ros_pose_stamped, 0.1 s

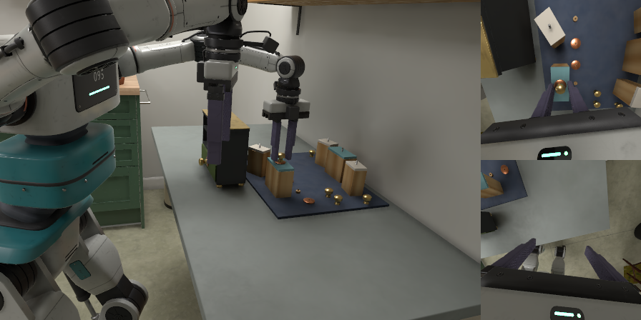R 430 -97 261, 0 0 -100, 0 -100 0, 128. L 572 257 121, 0 0 -100, 88 47 0, 34. Base. Camera 516 -782 497, -6 93 -36, 99 9 6
right_pose: {position: {x: 0.4299, y: -0.0970, z: 0.2607}, orientation: {x: -1.000, y: 0.000, z: -0.001, w: 0.001}}
right_gripper: {position: 0.1280}
left_pose: {position: {x: 0.5721, y: 0.2566, z: 0.1215}, orientation: {x: 0.516, y: 0.857, z: -0.002, w: 0.001}}
left_gripper: {position: 0.0345}
base: {forward: 0.0000, left: 0.0000, turn_left: 0.000}

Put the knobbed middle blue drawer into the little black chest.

right_pose: {position: {x: 0.4298, y: -0.0970, z: 0.2603}, orientation: {x: -1.000, y: 0.000, z: -0.001, w: 0.001}}
left_pose: {position: {x: 0.5711, y: 0.2562, z: 0.1215}, orientation: {x: 0.293, y: 0.956, z: -0.002, w: 0.001}}
base: {forward: -0.0001, left: 0.0000, turn_left: 0.000}
